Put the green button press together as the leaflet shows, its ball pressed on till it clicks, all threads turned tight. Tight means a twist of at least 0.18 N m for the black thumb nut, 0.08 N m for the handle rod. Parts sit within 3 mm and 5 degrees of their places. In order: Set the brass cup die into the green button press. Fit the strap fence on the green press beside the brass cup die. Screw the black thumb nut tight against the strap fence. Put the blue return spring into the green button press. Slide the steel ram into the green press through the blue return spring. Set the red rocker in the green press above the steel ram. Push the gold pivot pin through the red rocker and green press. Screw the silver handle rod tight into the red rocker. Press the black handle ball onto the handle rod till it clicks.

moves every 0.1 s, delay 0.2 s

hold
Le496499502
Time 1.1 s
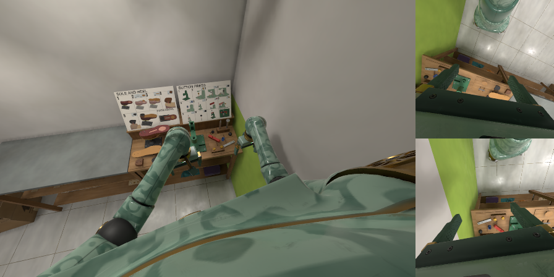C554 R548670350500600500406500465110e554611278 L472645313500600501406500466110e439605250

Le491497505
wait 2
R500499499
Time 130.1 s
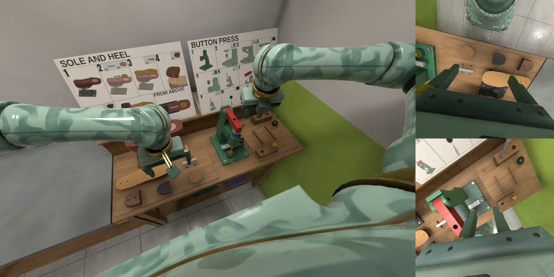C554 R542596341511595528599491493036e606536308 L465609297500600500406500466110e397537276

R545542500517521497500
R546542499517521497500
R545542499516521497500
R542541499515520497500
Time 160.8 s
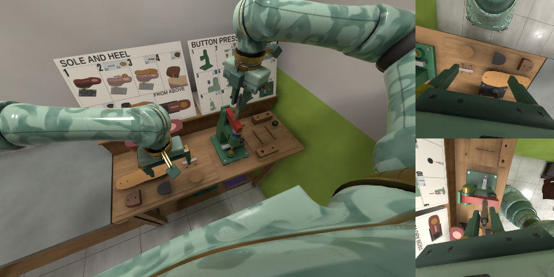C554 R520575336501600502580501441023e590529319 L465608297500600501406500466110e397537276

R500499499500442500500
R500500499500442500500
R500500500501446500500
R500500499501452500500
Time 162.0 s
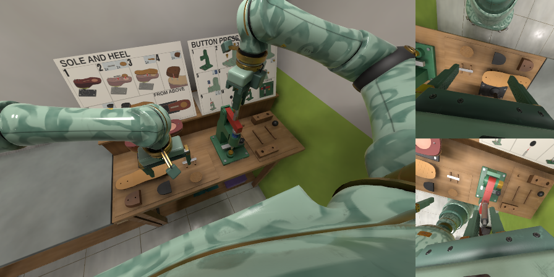C554 R520575335498600501566501575023e589539320 L465608297500600500406500466110e397537276

R500500500500546500500
R500500500500558500500
R500500500500560500500
R500500499500560500500
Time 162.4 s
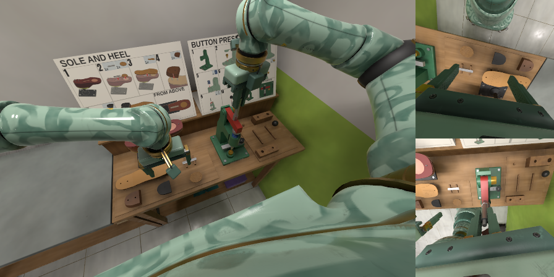C554 R520575336499600502595501531014e590535320 L465608297500600501406500466110e397537277

R500500499500561500500
R500500499500561500500
R500500500500560500500
R500500500500560500500
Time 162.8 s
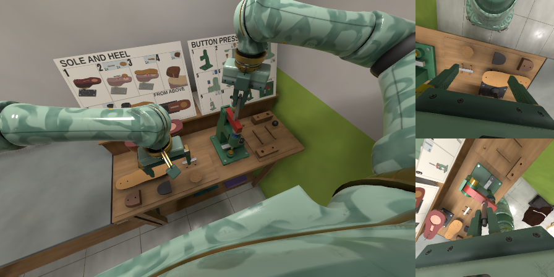C554 R520575336501600502585500447014e590528319 L465608297500600500406500466110e397537276

R500500499500560500500
R500500499500560500500
R500500499500560501500
R501500499500560501500
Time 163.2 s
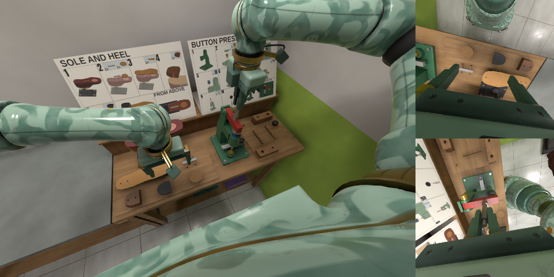C554 R520575336502600501514500401014e589522319 L465608297500600500406500466110e397537276

R500500500500560500500
R500500500500560500500
R500500499500560500500
R501500499500560500500
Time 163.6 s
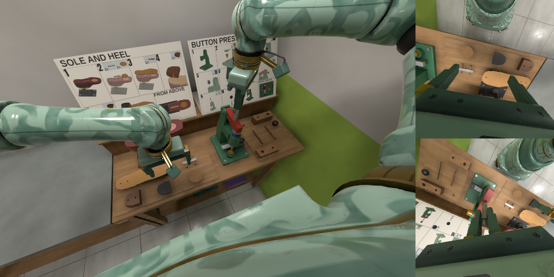C554 R520575336502600499434500425014e589516317 L465608297500600500406500466110e397537277

R500500499500560500500
R500500499500561500500
R500500499500559500500
R500500499500552500500
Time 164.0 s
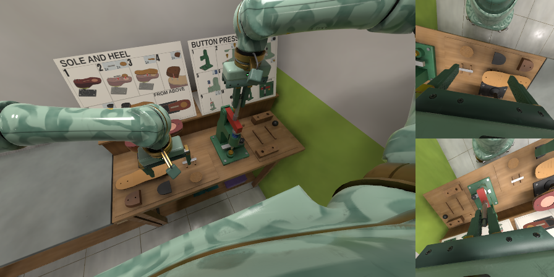C554 R520575336500600498400500502014e588510315 L465608297500600500406500466110e397537276

R500499499500544500500
R500499499500536500500
R500499499500530500500
R500499499500526500500e497489496
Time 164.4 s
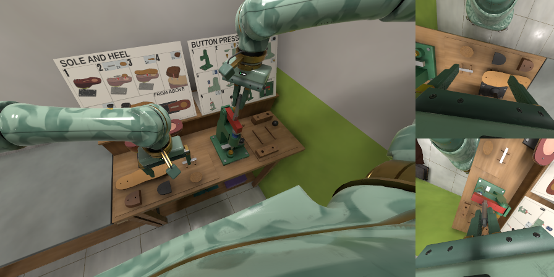C554 R520575336498600498422500563014e588505314 L465608297500600500406500466110e397537276

R501499500500523500500
R501499500500519500500
R501499500500515500500
R500499499500511499500
